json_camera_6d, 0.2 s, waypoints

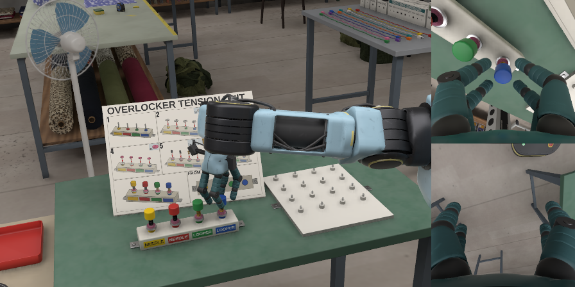R 854 -81 1221, 5 91 42, -100 4 5, 112, tips 19 -66 131, 19 66 131, -19 66 131, -19 -66 131. L 14 133 1313, 6 90 42, 62 -37 69, 31, tips 19 24 131, 19 -24 131, -19 -23 131, -19 24 131. Base. Camera 770, -5 -90 -42
{"right": {"position": [0.854, -0.081, 1.221], "rotation": [-0.027, 0.424, -0.906, -0.998, 0.038, 0.047], "gripper": 0.112, "thumb": [0.019, -0.066, 0.131], "index": [0.019, 0.066, 0.131], "middle": [-0.019, 0.066, 0.131], "ring": [-0.019, -0.066, 0.131]}, "left": {"position": [0.014, 0.133, 1.313], "rotation": [-0.781, -0.220, 0.585, 0.621, -0.367, 0.692], "gripper": 0.031, "thumb": [0.019, 0.024, 0.131], "index": [0.019, -0.024, 0.131], "middle": [-0.019, -0.023, 0.131], "ring": [-0.019, 0.024, 0.131]}, "base": [0.000, 0.000, 0.000]}

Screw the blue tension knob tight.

{"right": {"position": [0.855, -0.081, 1.221], "rotation": [-0.027, 0.424, -0.905, -0.998, 0.037, 0.047], "gripper": 0.112, "thumb": [0.019, -0.066, 0.131], "index": [0.019, 0.066, 0.131], "middle": [-0.019, 0.066, 0.131], "ring": [-0.019, -0.066, 0.131]}, "left": {"position": [0.014, 0.133, 1.312], "rotation": [-0.991, 0.001, 0.136, 0.123, -0.423, 0.898], "gripper": 0.031, "thumb": [0.019, 0.024, 0.131], "index": [0.019, -0.023, 0.131], "middle": [-0.019, -0.023, 0.131], "ring": [-0.019, 0.023, 0.131]}, "base": [0.000, 0.000, 0.000]}
